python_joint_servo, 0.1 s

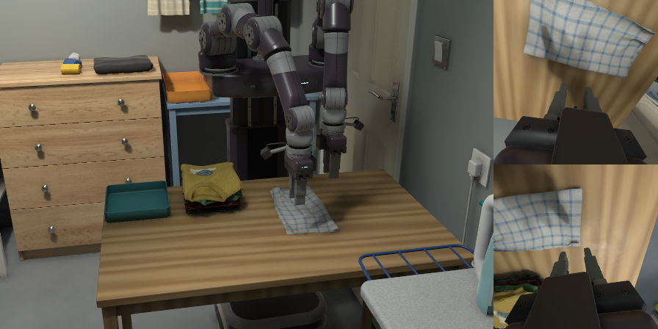R joints -15 62 21 58 -1 39 -77, 543 -66 109, -1 -1 -100, 100 3 -1, 33. L joints -17 47 23 95 -1 16 -71, 427 76 122, 0 0 -100, -100 -2 0, 34. Torso joints 842. Base. Camera 1897 -512 792, -90 20 -38, 22 97 -1
right.servo_j([-0.253, 1.088, 0.364, 1.018, -0.009, 0.680, -1.339])
right.gripper.move(0.033)
left.servo_j([-0.302, 0.817, 0.393, 1.660, -0.011, 0.273, -1.236])
left.gripper.move(0.034)
torso.move(0.842)
base.move(0.000, 0.000, 0.000)

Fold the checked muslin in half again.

right.servo_j([-0.247, 1.100, 0.366, 1.012, -0.009, 0.672, -1.320])
left.servo_j([-0.295, 0.893, 0.350, 1.554, -0.008, 0.348, -1.272])
